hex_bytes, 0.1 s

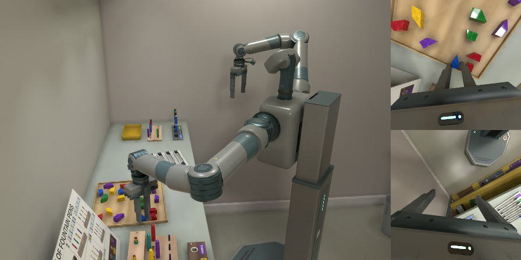R 259 582 2021, 0 100 0, -56 0 -83, 128. L -209 857 1167, 0 100 0, 73 0 69, 29. Base. Camera 886, 0 38 93, 100 0 0

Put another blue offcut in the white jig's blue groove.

800800800800800800000800800800800800800FFF800800800
